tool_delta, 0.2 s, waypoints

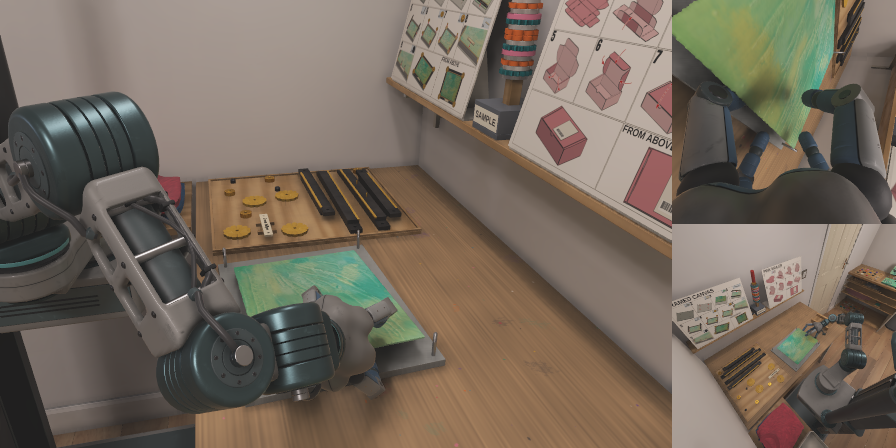R 21 462 587, 23 58 78, 79 -58 19, 78, tips 0 -52 158, 44 0 157, 0 45 157, -45 0 158. Base. Camera 520, 0 44 90, 100 -1 0

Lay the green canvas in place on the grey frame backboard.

R500500501500500500496t500504501i499500500m500500500r500500500 B500500500
